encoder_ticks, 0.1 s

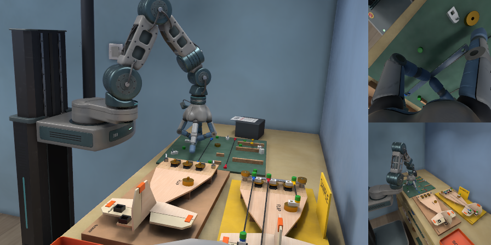R joints 16 -61 17 131 0 31 34, 427 162 841, 0 0 -100, 98 20 0, 4, tips 0 -11 128, 117 0 144, 0 12 128, -117 0 145. Torso joints 576. Base. Camera 848 -1126 1254, -34 91 -24, 93 35 4
2229,1354,2245,3541,2049,2405,2430,4,0,-11,128,117,0,144,0,12,128,-117,0,145,576,0,0,2048

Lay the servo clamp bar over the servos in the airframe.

2228,1355,2243,3539,2049,2409,2430,0,0,-10,127,113,0,148,0,9,125,-115,0,146,576,0,0,2048
